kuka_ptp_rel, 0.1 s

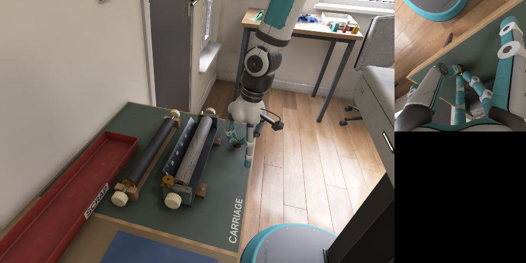R joints 13 33 136 13 6 -29, 411 -73 26, 9 0 -100, 99 6 9, 10, tips 0 -13 147, 102 -33 138, 8 11 146, -8 11 146, -101 -32 139. Torso joints 727. Base. Camera 395 515 495, 19 -77 -61, -96 -27 4

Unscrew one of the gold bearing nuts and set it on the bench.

PTP_REL {A1 0.04, A2 -0.03, A3 0.10, A4 0.17, A5 -0.07, A6 -0.21}
GRIP(0.0)
